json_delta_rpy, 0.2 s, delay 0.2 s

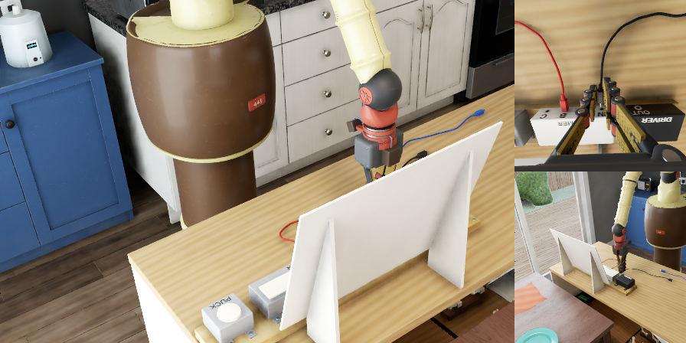R 642 -106 50, 1 0 -100, 25 97 0, 11. Base. Camera 1255 -1073 881, -60 60 -54, 74 67 -8

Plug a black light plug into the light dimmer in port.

{"arm": {"position": {"x": 4.5, "y": 0.1, "z": 0.2}, "grip": 0.00}}
